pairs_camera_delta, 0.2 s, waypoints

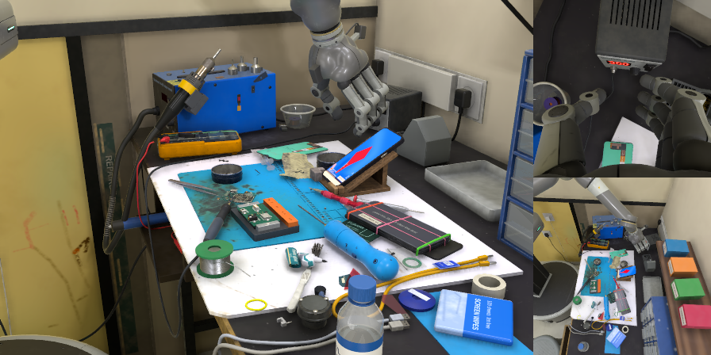R 172 -128 1213, 32 73 60, 69 26 -68, 55, tips 0 -40 176, 30 38 178, 0 38 178, -30 38 178. Base. Camera 381, -1 -93 -37

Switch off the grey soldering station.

position x=+5 y=-1 z=+4 rotation rx=+0.1 ry=+0.0 rz=-0.2 grip=-1 thumb thumb_x=+0 thumb_y=+1 thumb_z=+0 index index_x=+0 index_y=+0 index_z=+1 middle middle_x=+0 middle_y=-1 middle_z=+0 ring ring_x=+0 ring_y=+0 ring_z=+1 | base forward=+0 left=+0 turn_left=+0.0
